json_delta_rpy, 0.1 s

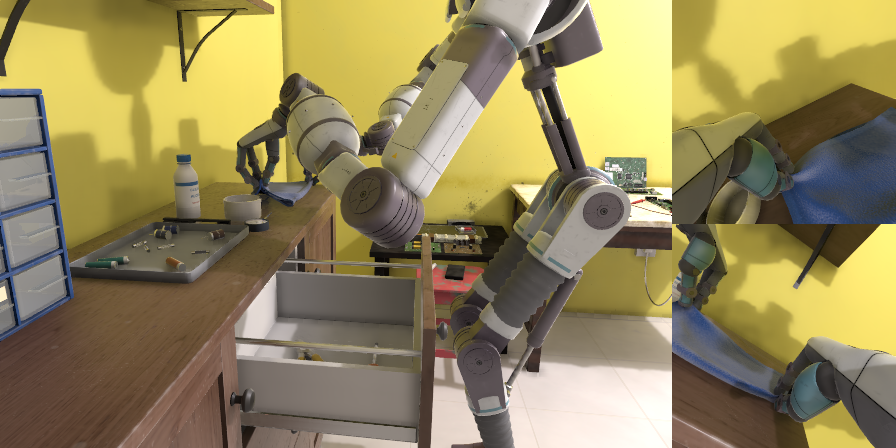R 557 -289 256, 55 2 -83, 83 -1 55, 0, tips 22 47 154, 32 65 155, 7 64 155. L 639 -23 295, 6 -14 -99, -100 -3 -5, 0, tips 21 -45 154, 31 -64 155, 6 -66 153. Camera 233 1221 520, 16 -95 -26, -99 -16 -1

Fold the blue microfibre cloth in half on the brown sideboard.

{"left": {"position": {"x": 1.5, "y": 1.2, "z": -4.9}, "rotation": {"roll": -1.4, "pitch": -0.1, "yaw": 0.0}}}
